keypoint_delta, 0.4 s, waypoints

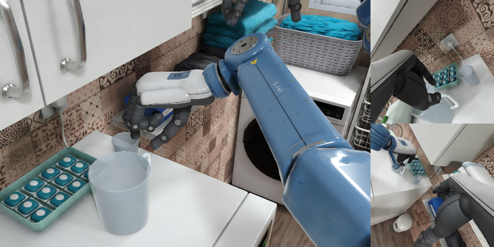R 195 265 878, 0 100 0, -99 0 -15, 136, tips 21 -15 175, 30 148 177, 6 149 178, -18 150 173, -40 147 146. L -77 441 620, -37 93 -1, 91 36 -20, 12, tips 21 -41 176, 22 -87 178, 9 -62 105, -14 -57 94, -30 -56 85. Camera 607, 1 55 83, 100 -1 0

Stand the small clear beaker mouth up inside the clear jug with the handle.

R500500500500500500500500500 L467528555480492500496496500t501492499i501505499m500500501r499500500l500500499
